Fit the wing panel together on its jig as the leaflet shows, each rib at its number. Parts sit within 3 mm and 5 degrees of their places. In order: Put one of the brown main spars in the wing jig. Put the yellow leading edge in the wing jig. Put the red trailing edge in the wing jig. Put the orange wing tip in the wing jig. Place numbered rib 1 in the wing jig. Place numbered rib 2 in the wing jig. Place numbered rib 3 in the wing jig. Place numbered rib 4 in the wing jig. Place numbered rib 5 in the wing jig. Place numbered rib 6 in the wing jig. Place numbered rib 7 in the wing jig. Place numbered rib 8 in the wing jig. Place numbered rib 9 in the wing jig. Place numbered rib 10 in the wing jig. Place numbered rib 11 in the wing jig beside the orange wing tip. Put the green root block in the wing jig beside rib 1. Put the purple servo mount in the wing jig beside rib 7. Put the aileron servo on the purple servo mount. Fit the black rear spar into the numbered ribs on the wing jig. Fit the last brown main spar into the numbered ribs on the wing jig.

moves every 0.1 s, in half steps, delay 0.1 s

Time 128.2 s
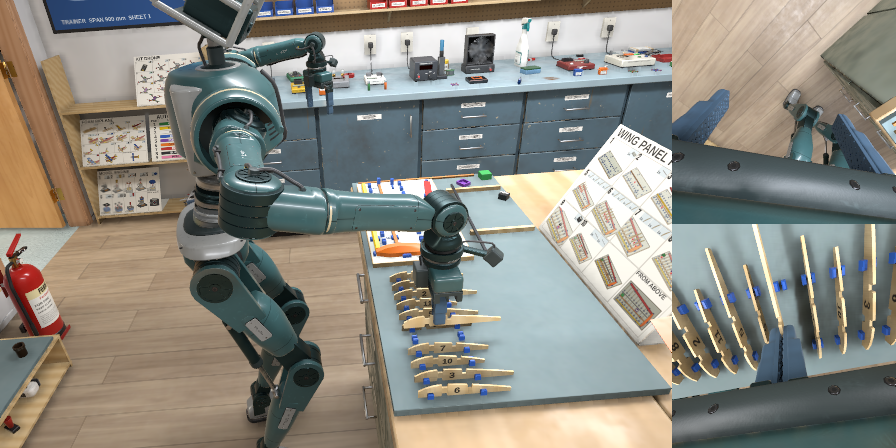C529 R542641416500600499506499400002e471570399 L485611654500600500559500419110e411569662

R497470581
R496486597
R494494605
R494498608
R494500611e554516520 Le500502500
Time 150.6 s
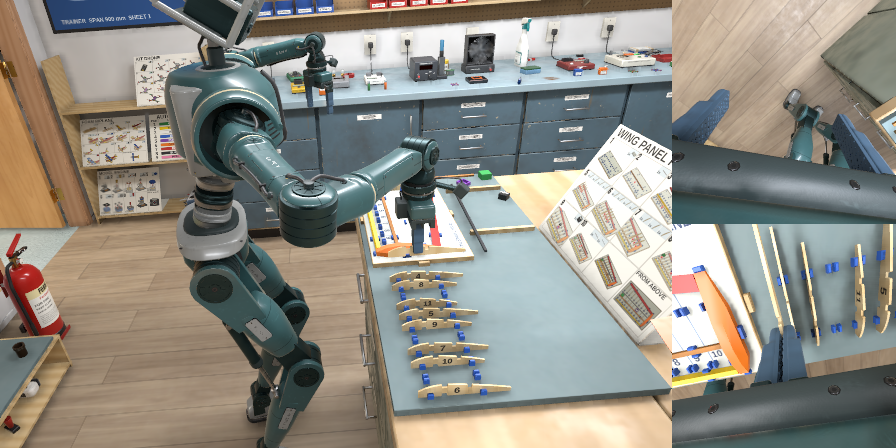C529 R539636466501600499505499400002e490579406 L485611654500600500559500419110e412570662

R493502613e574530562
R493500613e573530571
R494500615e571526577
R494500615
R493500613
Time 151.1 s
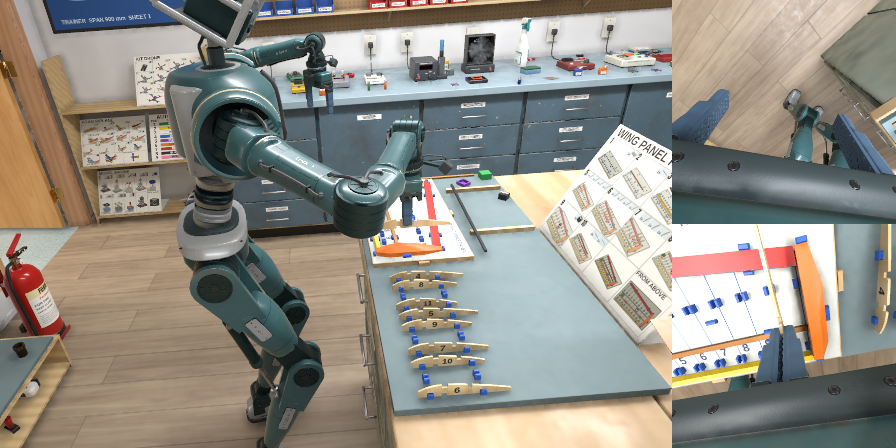C529 R538636496501600499505498400002e510586424 L485611654500600500559501419110e412570662

R493500613
R494500615502498499500
R493500616
R493500613
R493500613
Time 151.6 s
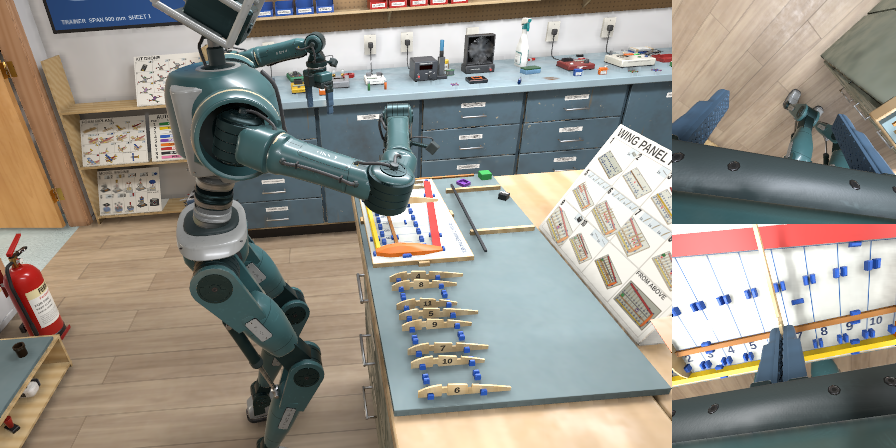C529 R536636526501600498506498400002e524591450 L485611654500600500559501419110e412570662

R494502611
R493506603
R493514593
R496520580
R497526551
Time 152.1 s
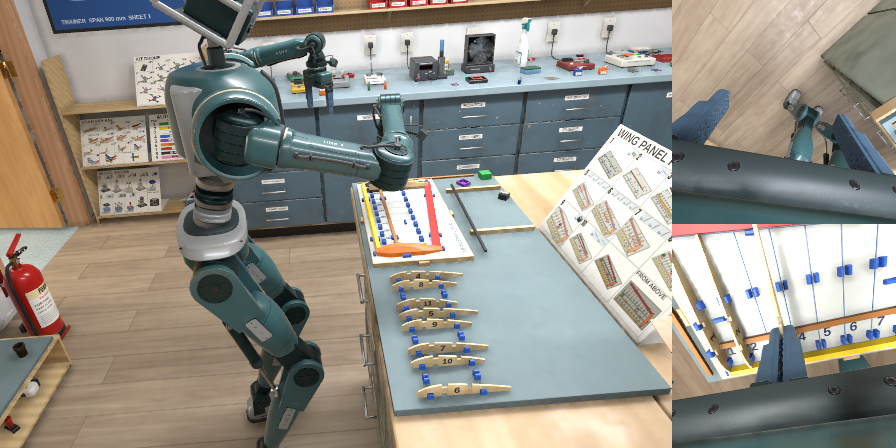C529 R535638553502600499506498400002e528591477 L485611654500600500559501419110e412570662

R500528524
R500518507
hold
hold
hold
R499504498498502501500
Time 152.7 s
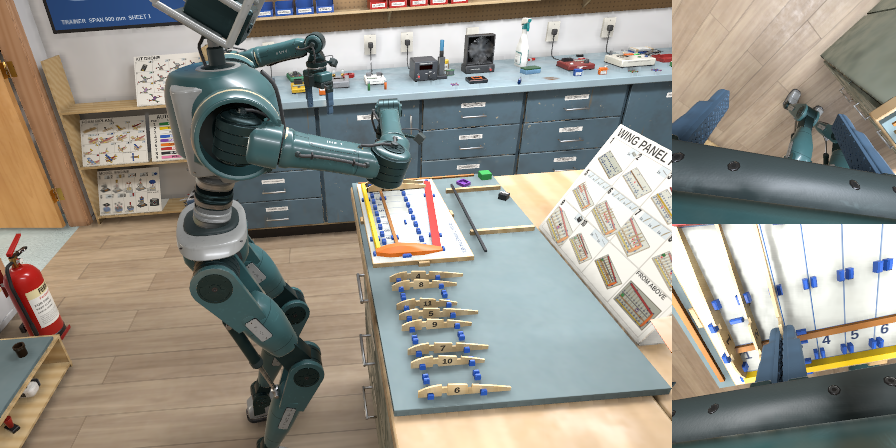C529 R535642558502600499506499400002e527593484 L485611654500600500559500419110e412570662

R499508498
R500512500
R500512500
R499510498
R497508500
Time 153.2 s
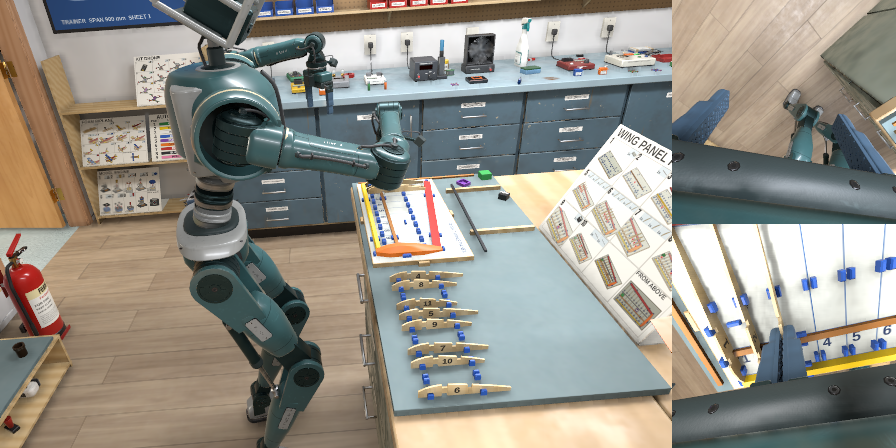C529 R535644558501600498505498400002e526594484 L485611654500600500559500419110e412570662

R498510501
R500512500
R500510500
R500508500
hold
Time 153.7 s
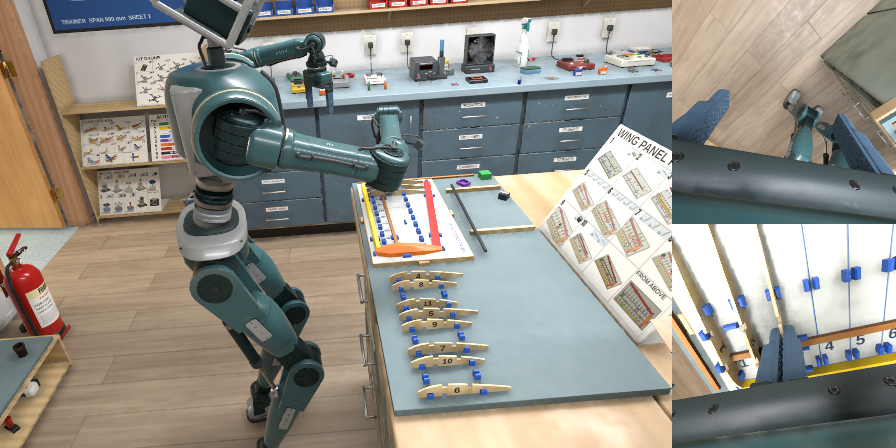C529 R534647558502600498505498400002e526595484 L485611654500600500559500419110e412570662

hold
R500502500498500501512
hold
hold
hold
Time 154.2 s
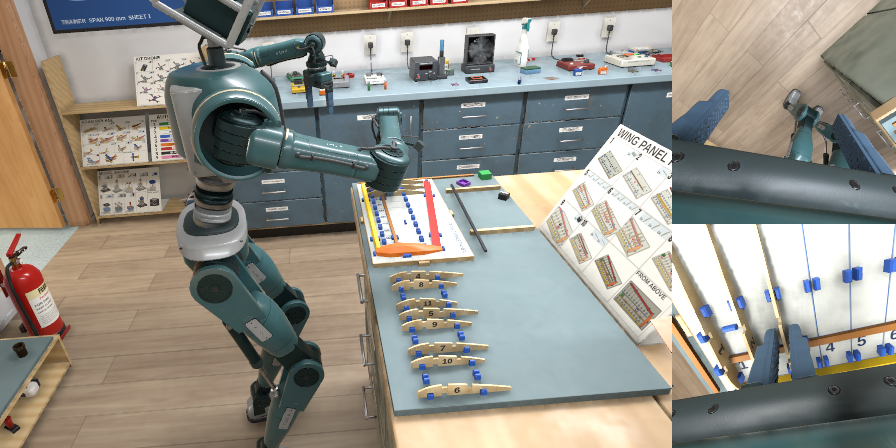C529 R534647558501600498505498400014e526595484 L485611654500600500559500419110e412570662

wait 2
R500478497
R500458490
R503454466
R505468435500500500503
R507480411
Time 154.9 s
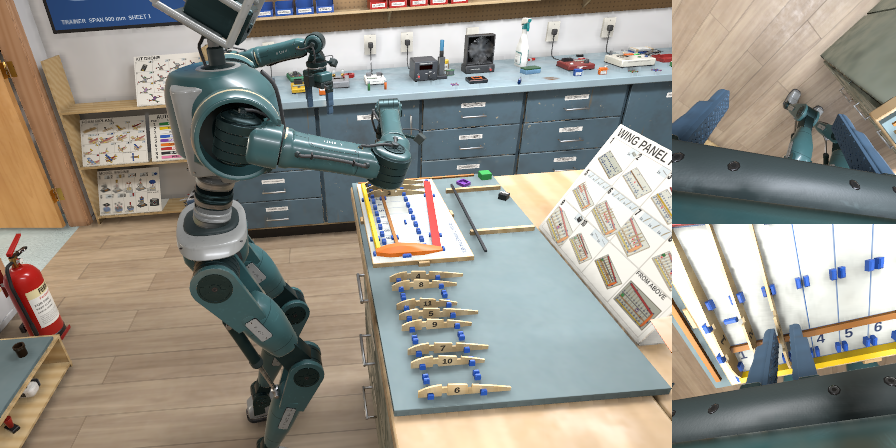C529 R534641555501600498505498400014e527593481 L485611654500600500559500419110e412570662

R507490401
R506498395501500502500
R505500390
R506500389
R508500388
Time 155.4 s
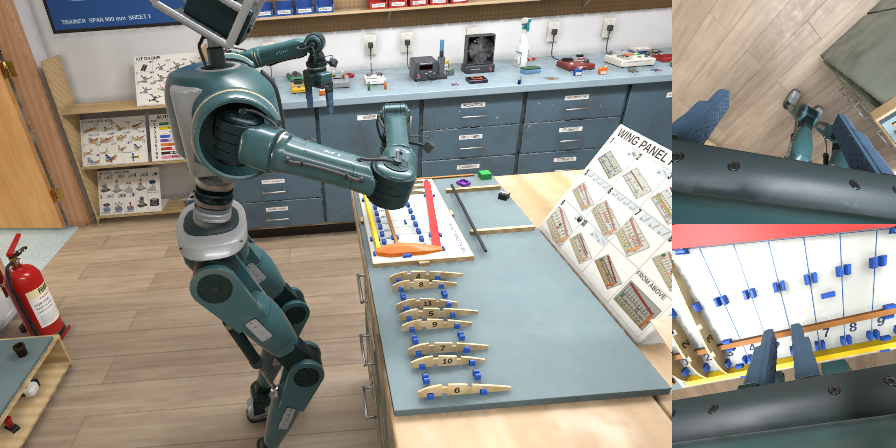C529 R536638529501600499505499400017e525592455 L485611654500600500559500419110e412570662

R506500389
R506500389
R506500389
R506500389
R508500391
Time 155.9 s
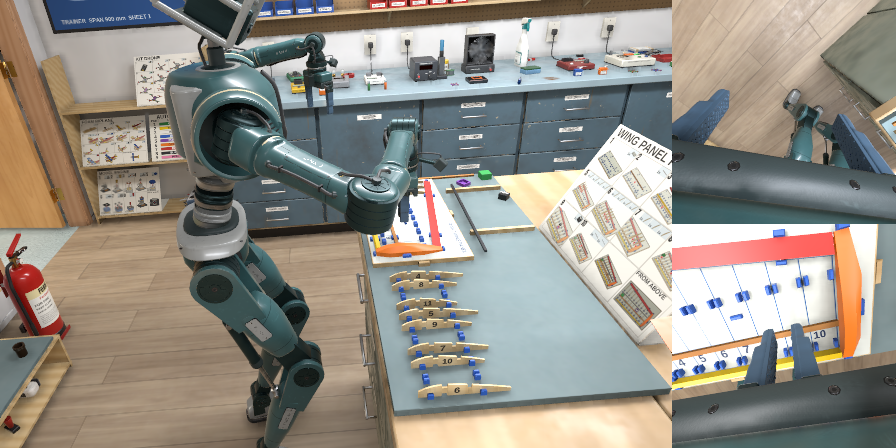C529 R537638500500600499505499400017e513589429 L485611654500600500559500419110e412570662

R506500389
R507502394
R506504399
R506510409
R504516420
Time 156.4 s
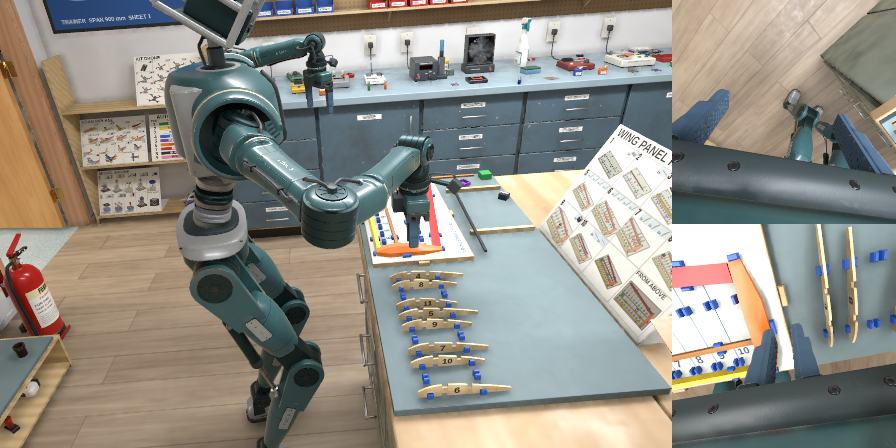C529 R539638472500600499505499400017e496582411 L485611654500600500559500419110e412570662

R503522449
R501524474
R501518494
hold
R500500500
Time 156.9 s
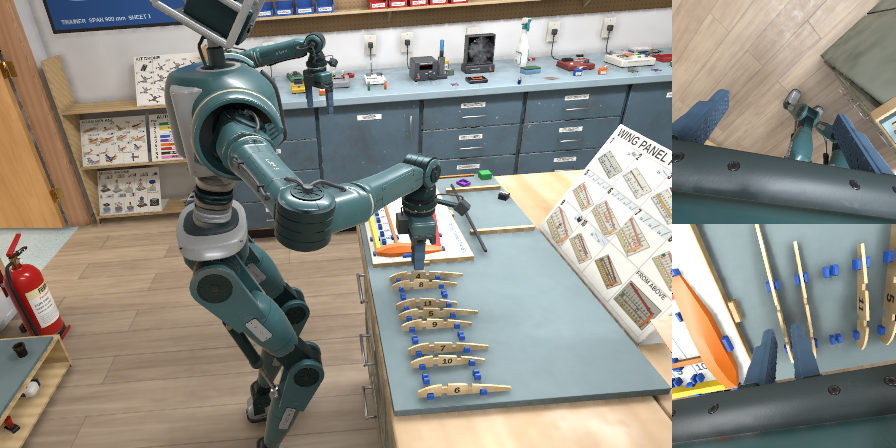C529 R539643460500600499505499400017e489580406 L485611654500600500559500419110e412570662

hold
R500500500
R501508502
R504516502
R504524502
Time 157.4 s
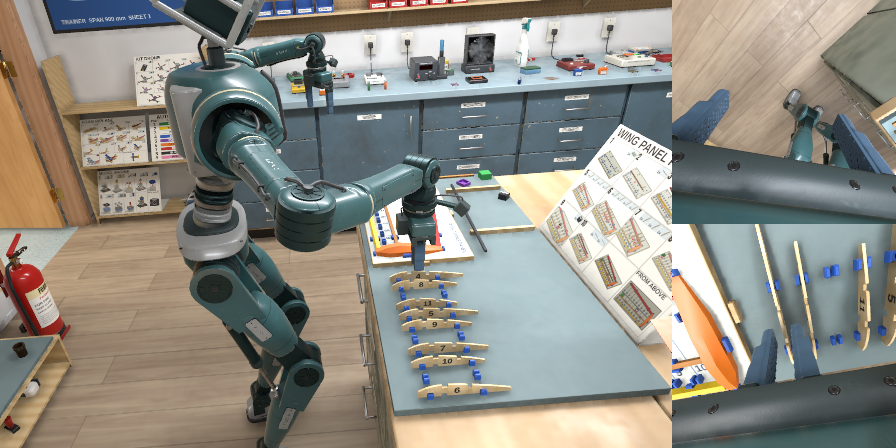C529 R539644460500600499505499400017e489580406 L485611654500600500559500419110e412570662

R503526500
R500522500
R500516500
R500508500
hold
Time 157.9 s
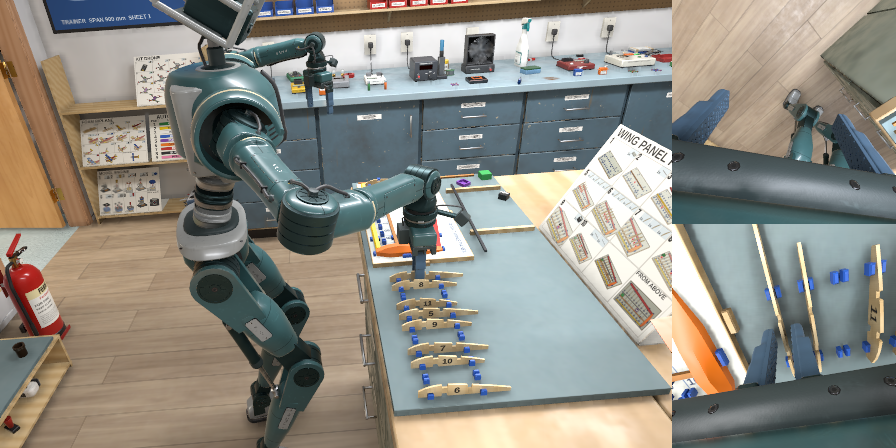C529 R540650460500600499505499400017e490582407 L485611654500600500559500419110e412570662

hold
R500500500500500500483
hold
hold
hold
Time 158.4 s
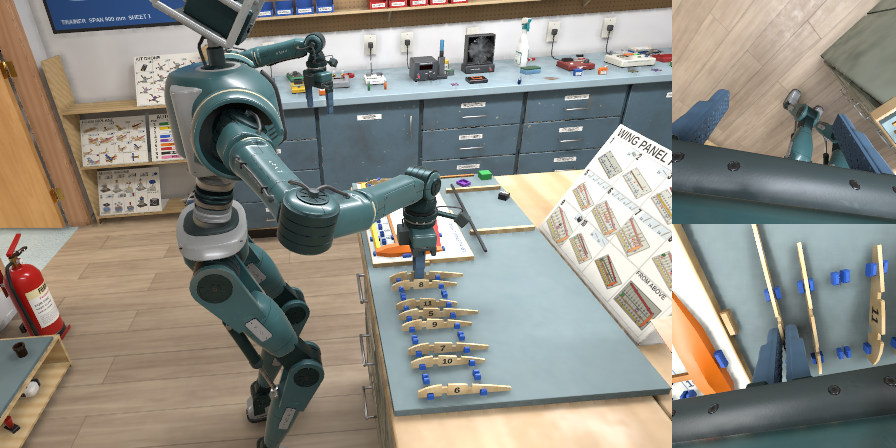C529 R540650460500600499505499400003e490582407 L485611654500600500559500419110e412570662

hold
hold
R500478500
R500456503
R498442514
R496444532
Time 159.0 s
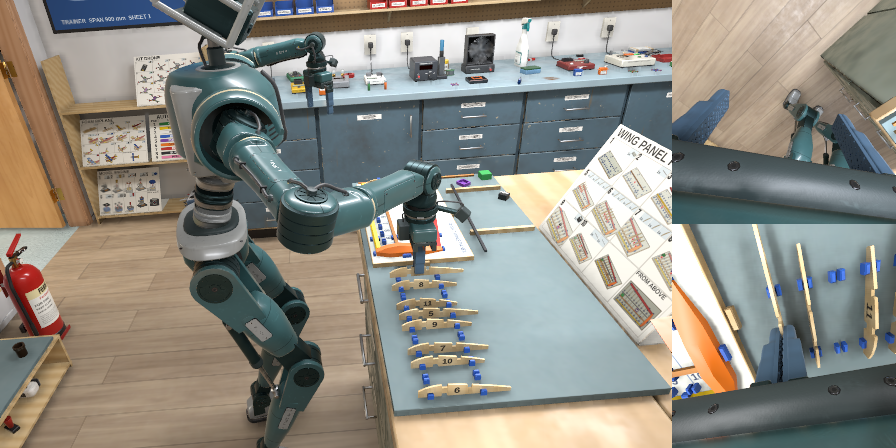C529 R540646460500600499505499400002e489581406 L485611654500600500559500419110e412570662

R498454558e537498520
R496470580501498502500e552508534
R495484595
R493494603
R494498608
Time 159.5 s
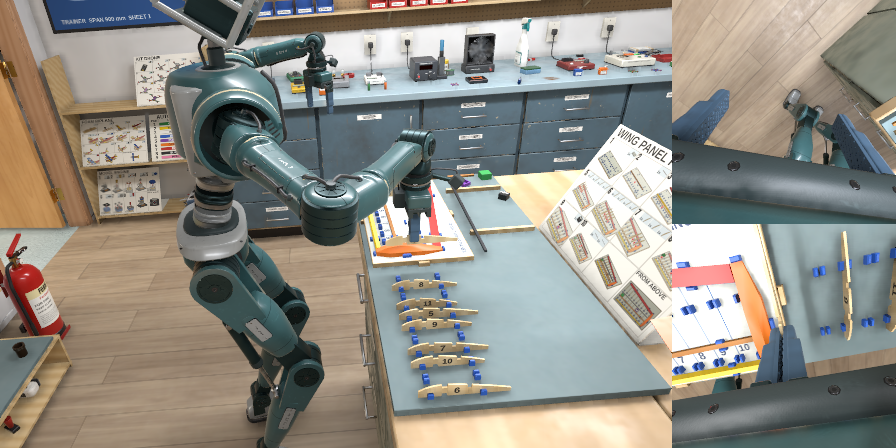C529 R539635477499600499506499400002e500582413 L485611654500600500559500419110e412570662

R492500609
R492500609
R494500608
R494500608
R492500609
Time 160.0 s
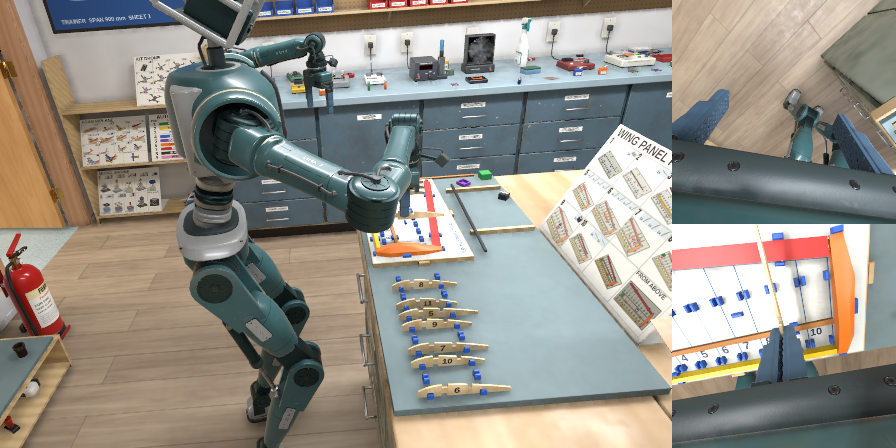C529 R538635505500600499506499400002e517589434 L485611654500600500559501419110e412570662

R494500608
R494500608
R493502603
R494506598
R495514585
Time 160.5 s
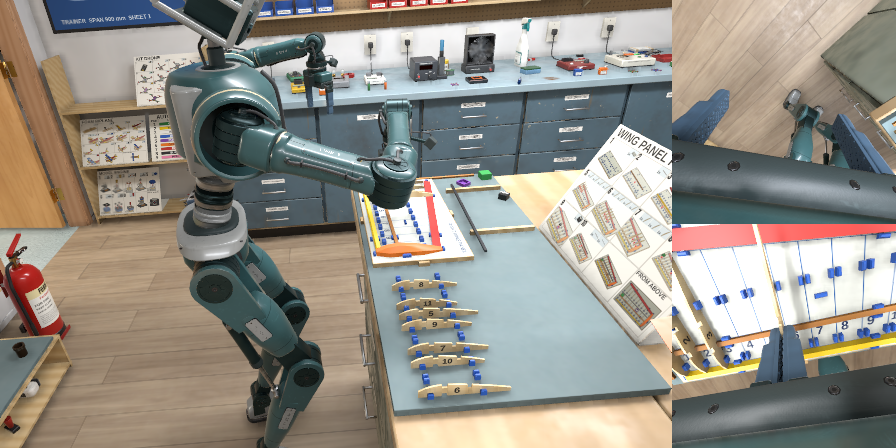C529 R536635533500600499506499400002e526591460 L485611654500600500559501419110e412570662

R495520572
R497526547
R498528521
R501518504
hold
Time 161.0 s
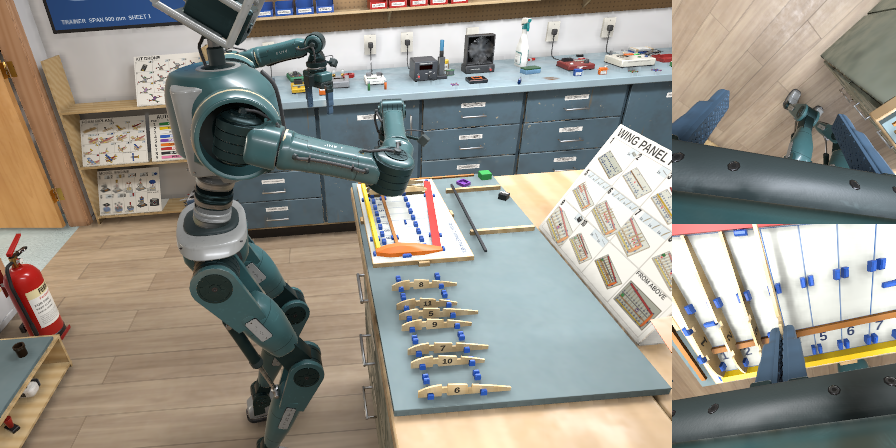C529 R535641548500600499506499400002e527594475 L485611654500600500559500419110e412570662

R500500500
hold
hold
R500506500500502500500
R498510501
R498512501
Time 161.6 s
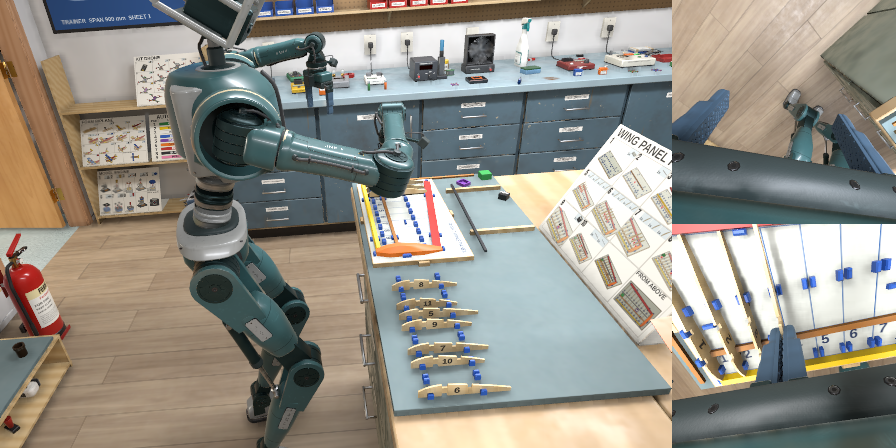C529 R535642549501600499506499400002e527594475 L485611654500600500559500419110e412570662

R497512500
R497512500
R497510500
R498508501
R500510500
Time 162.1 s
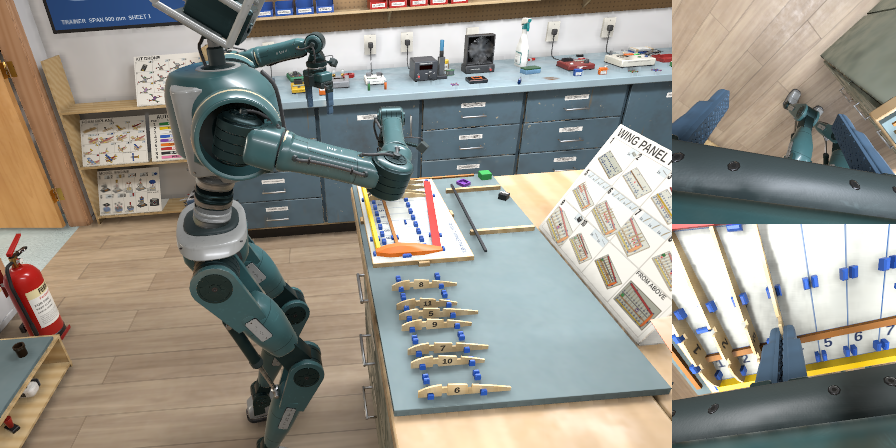C529 R535645549501600499505499400002e526596474 L485611654500600500559500419110e412570662

R500510500
R500510500
hold
hold
hold
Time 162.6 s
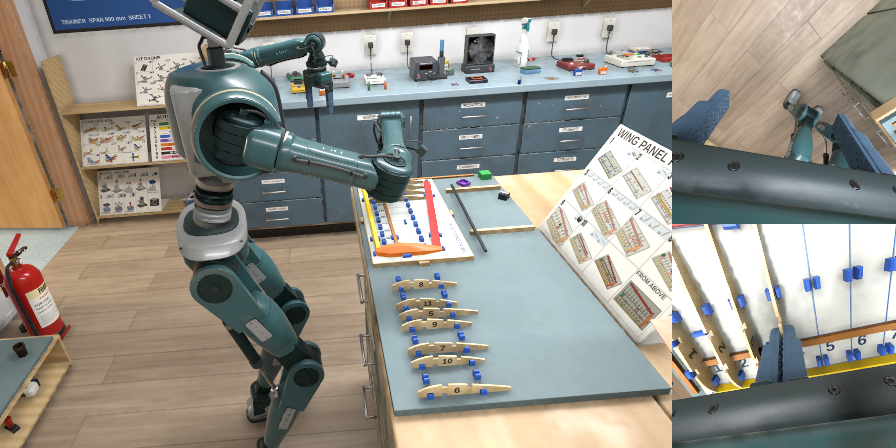C529 R535647549501600499505499400002e526597474 L485611654500600500559500419110e412570662

R500502500499500498512
hold
hold
hold
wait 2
R500478497
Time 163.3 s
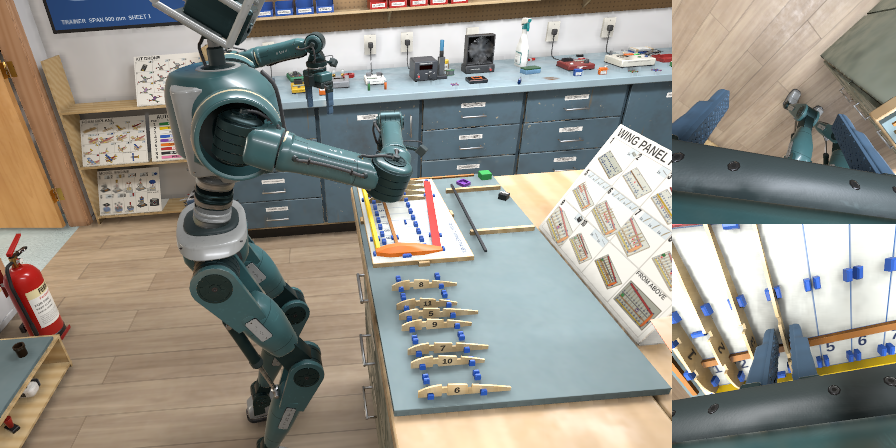C529 R535647549501600499505499400014e526597475 L485611654500600500559500419110e412570662

R501458492
R504456465
R505468435501500502503
R506480412
R506490402
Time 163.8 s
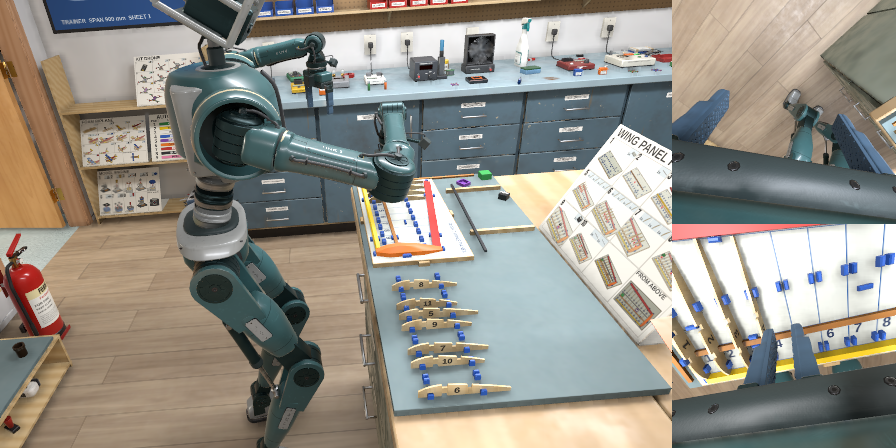C529 R535639539501600500505500400017e527593468 L485611654500600500559500419110e412570662

R506496395
R506500392
R506500389
R506502389e457480403
R508500391
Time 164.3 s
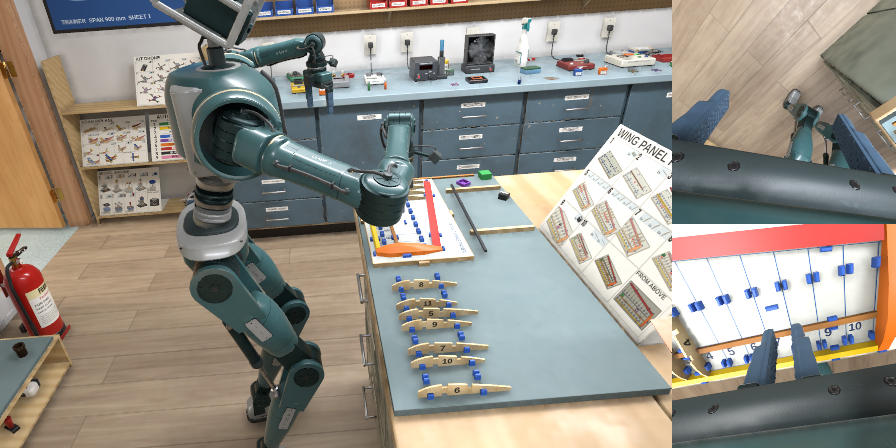C529 R537638511500600500505500400017e520591441 L485611654500600500559500419110e412570662

R508500391
R505500390
R506500389
R506500392
R506500392
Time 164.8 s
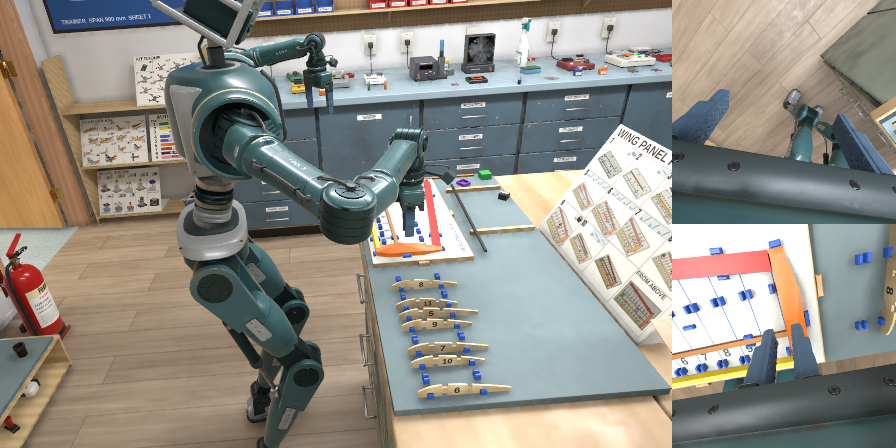C529 R538638483500600500505500400017e505585418 L485611654500600500559500419110e412570662

R508500391
R506500389
R506500389
R506500392
R507502397
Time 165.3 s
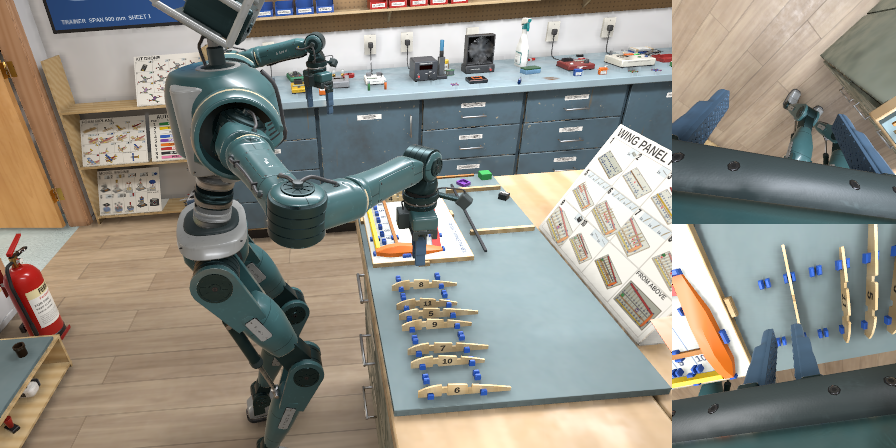C529 R540638454500600500505500400017e486577404 L485611654500600500559500419110e412570662

R507504401
R504510410
R504516423
R504524450
R502526476
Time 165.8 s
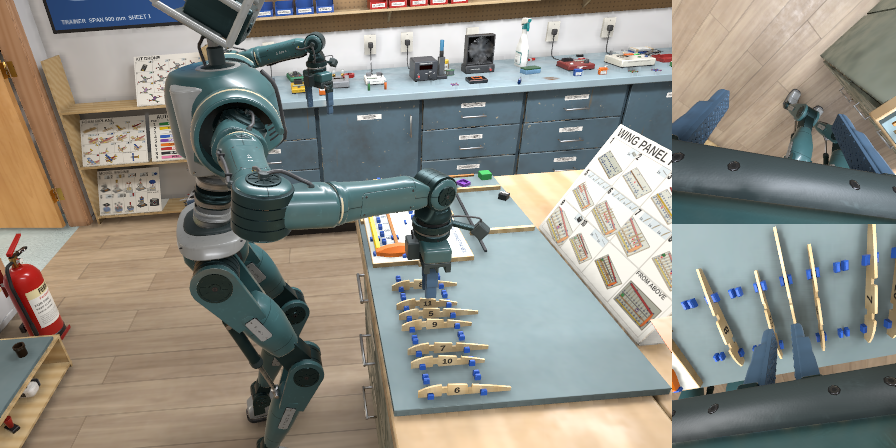C529 R541641431499600500505500400017e475572400 L485611654500600500559500419110e412570662

R501516494
R500506500
hold
hold
R503508500
R503516500497500500500
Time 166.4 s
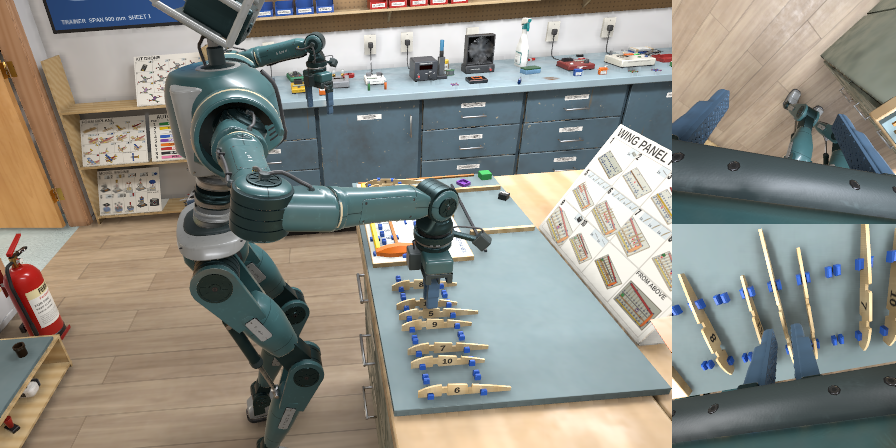C529 R541644429499600500505500400017e474572400 L485611654500600500559500419110e412570662

R502524499
R502526499
R502522499
R500516500
R500508500
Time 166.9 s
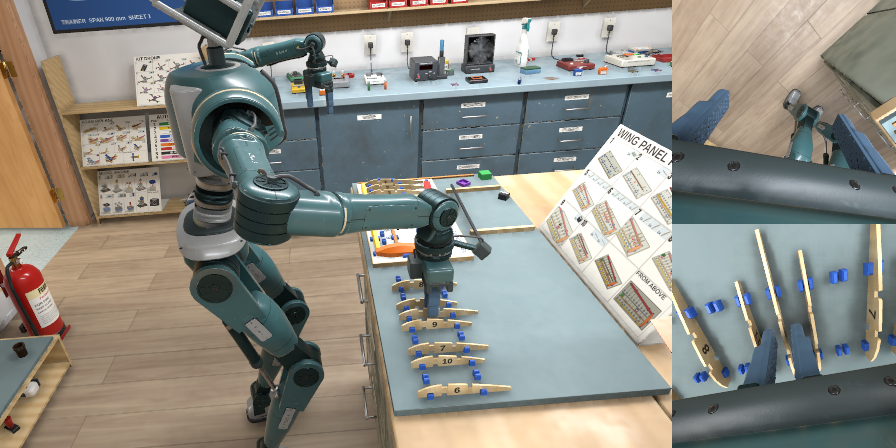C529 R541649429499600499505499400017e476573400 L485611654500600500559500419110e412570662

hold
hold
R500500500502500499483
hold
hold
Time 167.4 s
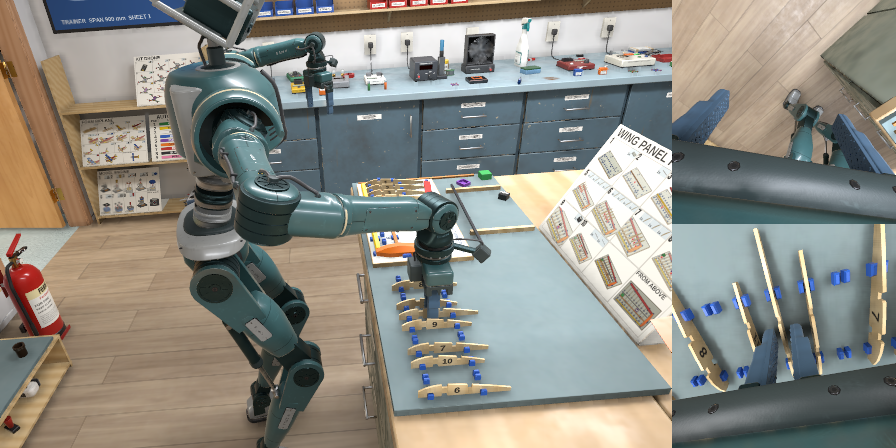C529 R541650429500600499505499400011e476573400 L485611654500600500559500419110e412570662

hold
R500500500
hold
hold
R500476500
R498454504
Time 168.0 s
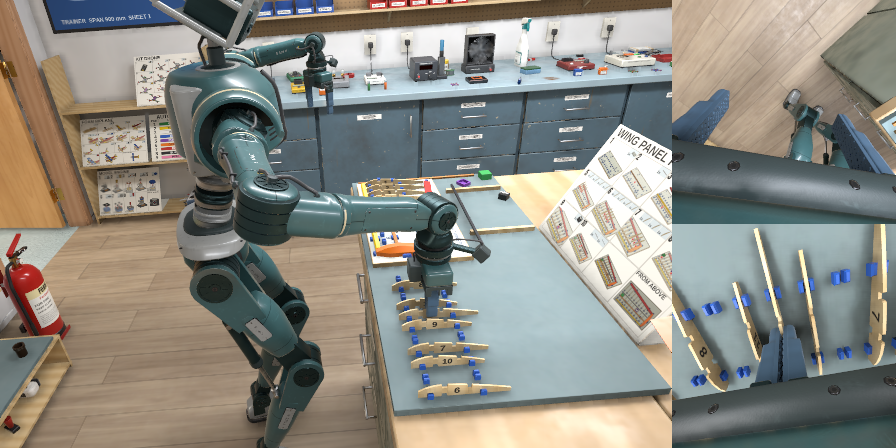C529 R541650429500600499505499400002e476573400 L485611654500600500559500419110e412570662

R498440521
R496442542
R499456570
R495474592
R493488606
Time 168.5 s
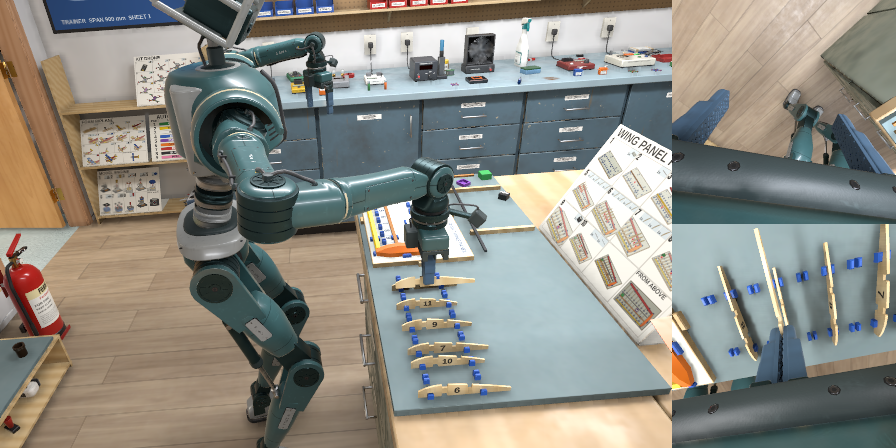C529 R541637440500600499505499400002e477572400 L485611654500600500559500419110e412570662

R494496611e561524527
R493500616
R494500618
R494502618
R493502616
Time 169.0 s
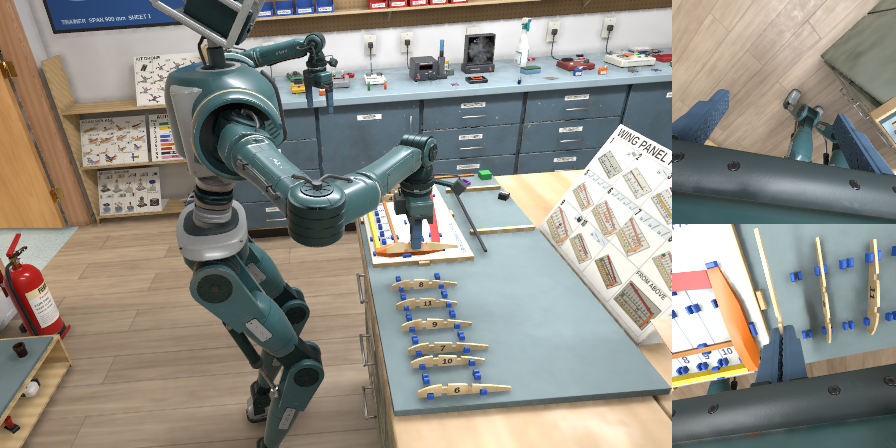C529 R539636470500600499505499400002e493580408 L485611654500600500559500419110e412570662

R493502616
R491502617
R493500616
R494500618
R494500618e559512598
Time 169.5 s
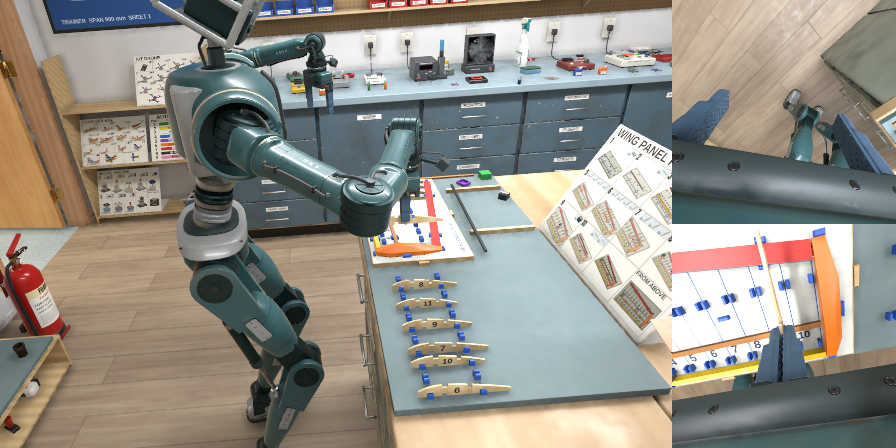C529 R537636500501600499505499400002e512588427 L485611654500600500559501419110e412570662

R493500616502498499500
R492502612
R493506606
R496512597
R495518582
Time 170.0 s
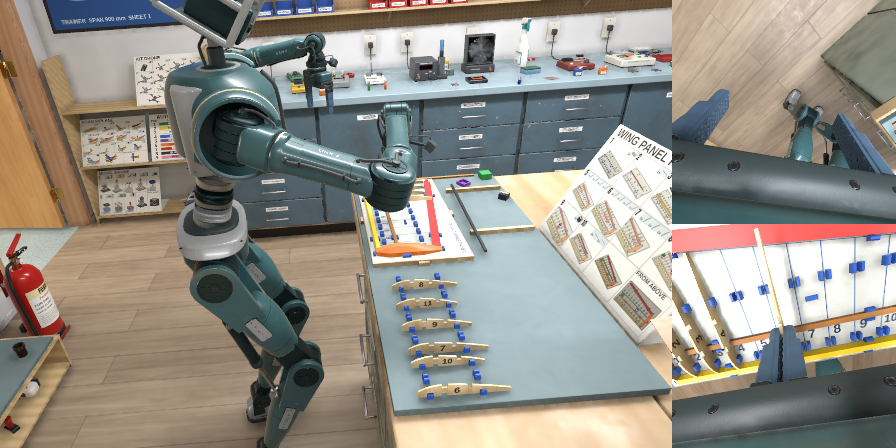C529 R536637530501600499506499400002e525591454 L485611654500600500559501419110e412570662

R495526555
R497528527
R500520507
hold
hold
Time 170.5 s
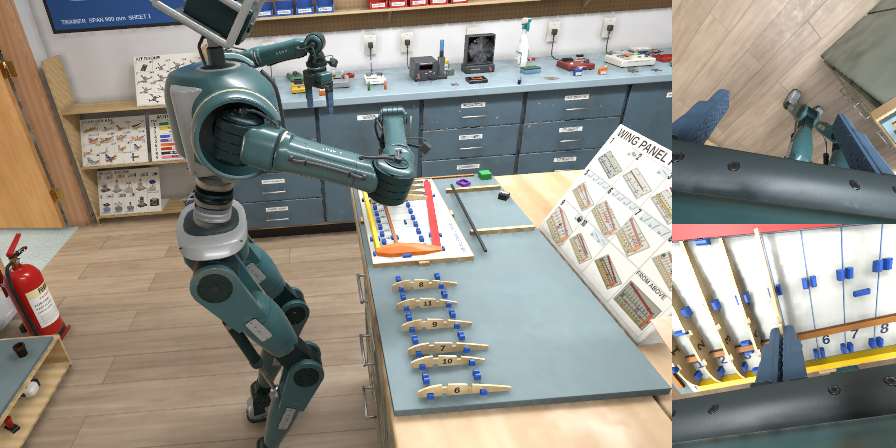C529 R535642540502600499506499400002e526594466 L485611654500600500559500419110e412570662

hold
R499504498498500501500
R499506498498502501500
R498510501
R498512501
R497510500
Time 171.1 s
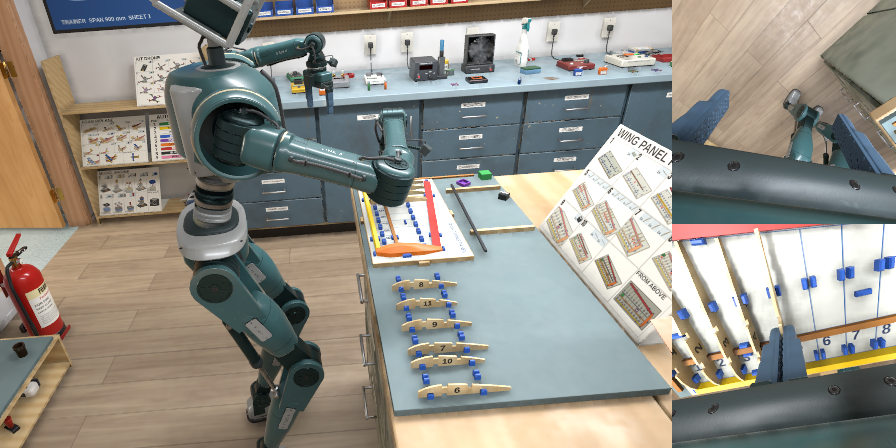C529 R535644540501600498505498400002e526594466 L485611654500600500559500419110e412570662

R497508500
R498508501
R500512500
R500512500
R500510500
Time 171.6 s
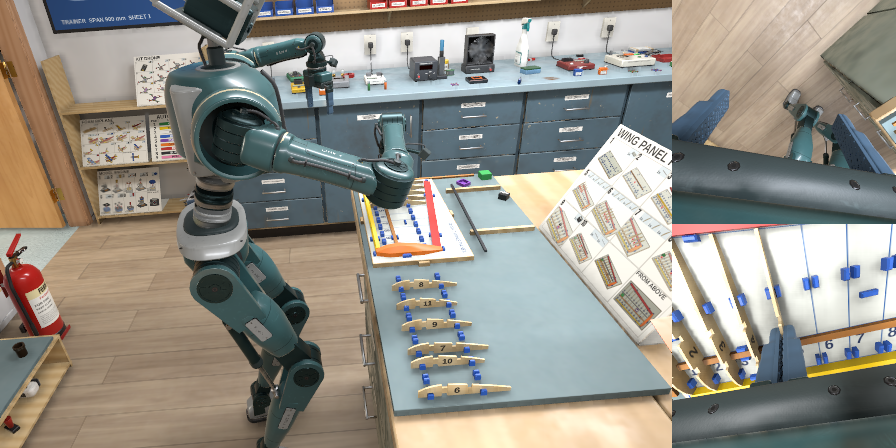C529 R535646540501600499505498400002e526596466 L485611654500600500559500419110e412570662

hold
hold
R500502500500500500512
hold
hold
hold
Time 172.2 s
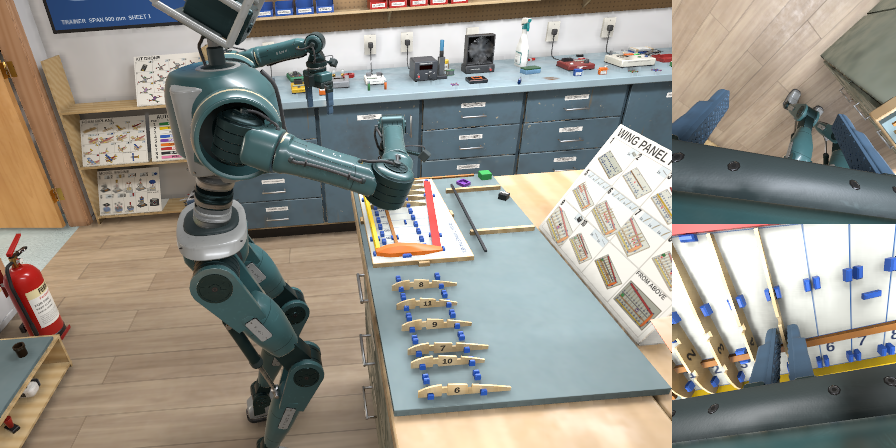C529 R535647540501600499505499400014e526596466 L485611654500600500559500419110e412570662

hold
hold
R500478497
R500458490
R501454464
R504466433500500500503
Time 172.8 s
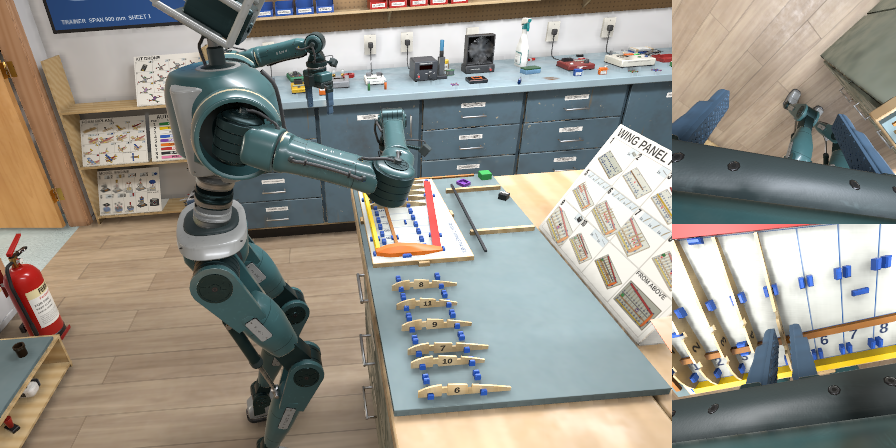C529 R535642538501600499505499400014e526594465 L485611654500600500559500419110e412570662

R507480411
R506490399
R506496392
R506498389
R506500389
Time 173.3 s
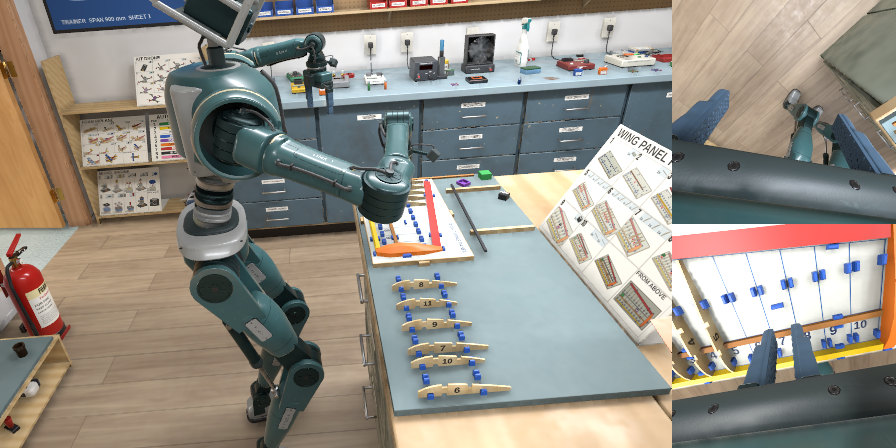C529 R536638513501600499505499400017e521591443 L485611654500600500559500419110e412570662

R506500389
R506500389
R507500387
R507500387
R506500389
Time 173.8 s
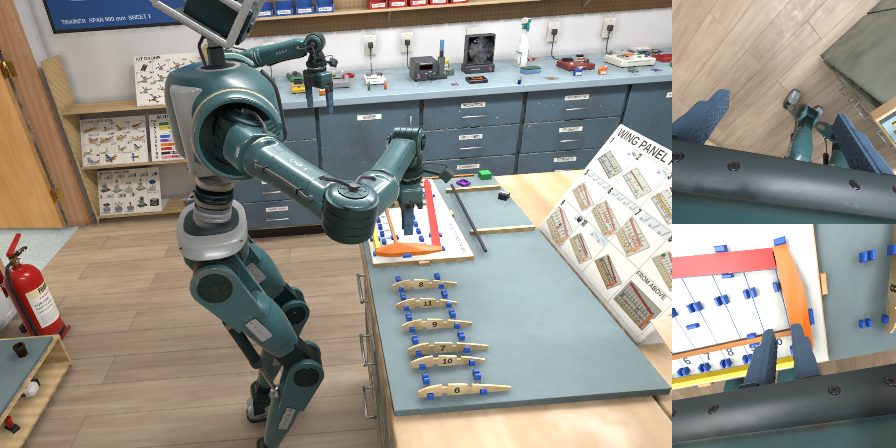C529 R538638484501600499505499400017e506586419 L485611654500600500559500419110e412570662

R506498389
R505498388
R507498387
R506500389
R506500389
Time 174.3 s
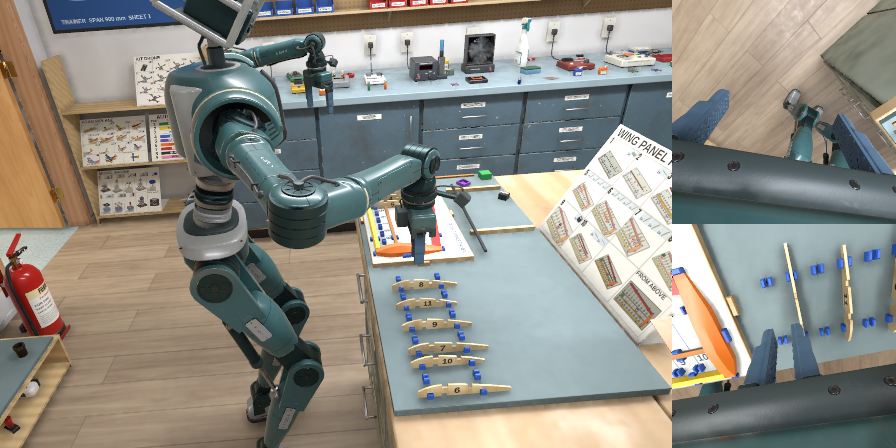C529 R539638455500600499505499400017e486578404 L485611654500600500559500419110e412570662

R506500389
R506500389
R506498389
R505498388498500501500
R506498389
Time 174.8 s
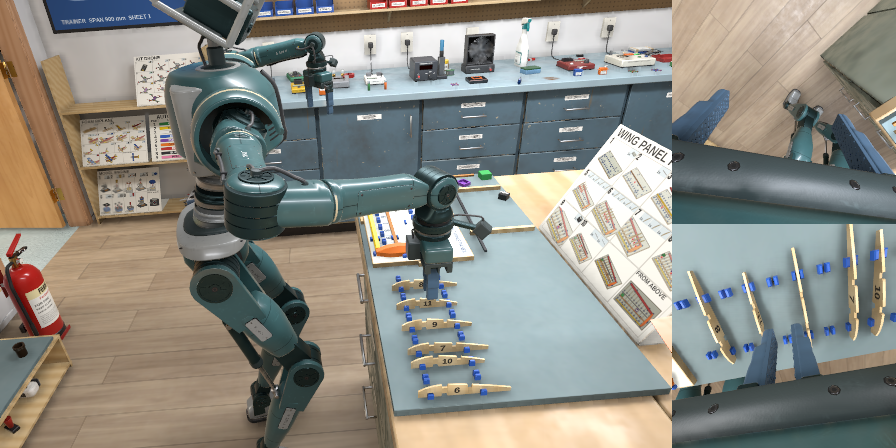C529 R541638426500600499505499400017e473570399 L485611654500600500559500419110e412570662

R506500389
R508500391
R506502392
R506504399
R504512410
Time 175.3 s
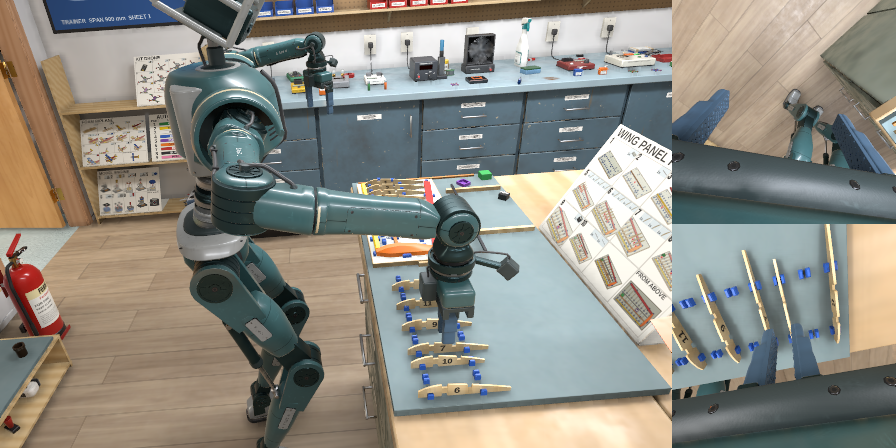C529 R542638397499600499505499400017e469568398 L485611654500600500559500419110e412570662

R504520423500500500500
R504526450
R502528476
R501518494
hold
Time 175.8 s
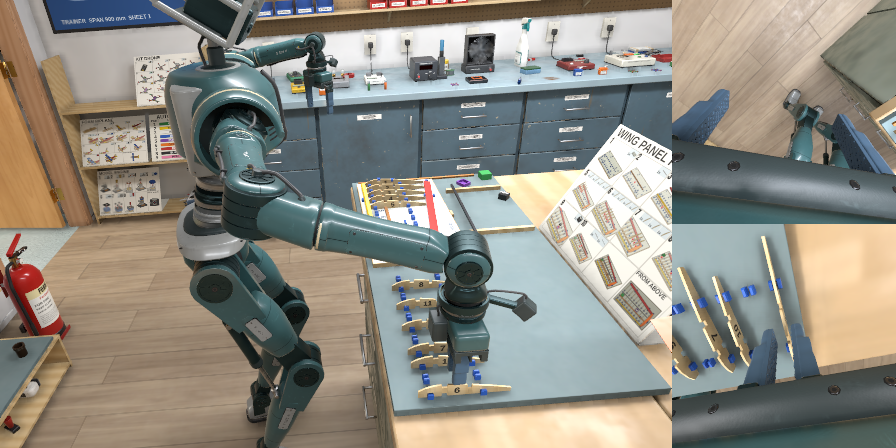C529 R543643383499600499505499400017e472570399 L485611654500600500559500419110e412570662

hold
hold
R503508500
R504518499500498500500
R504526499
R503528500
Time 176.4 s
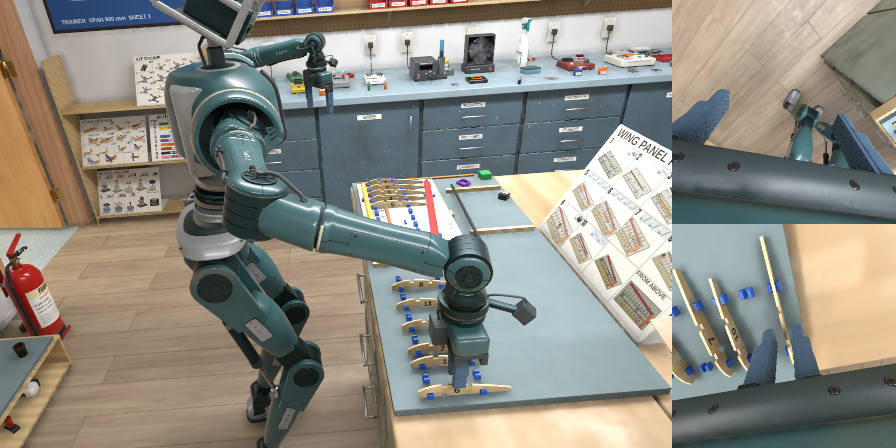C529 R543645383499600499506499400017e473571399 L485611654500600500559500419110e412570662

R501524502
R500516500
R500508500
R500504500
hold
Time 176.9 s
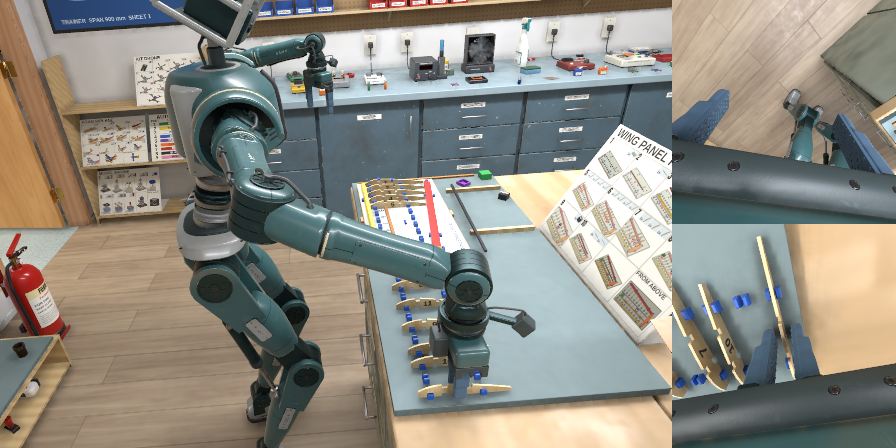C529 R544650383499600499506499400017e474572400 L485611654500600500559500419110e412570662

hold
R500500500500500500483
hold
hold
hold
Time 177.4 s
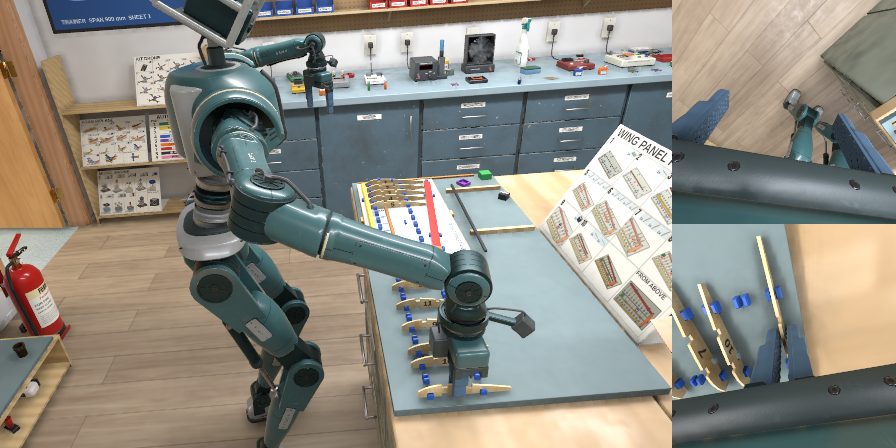C529 R544651383499600499506499400004e474572400 L485611654500600500559500419110e412570662

hold
hold
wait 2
R500478500
R500456503
R497442517
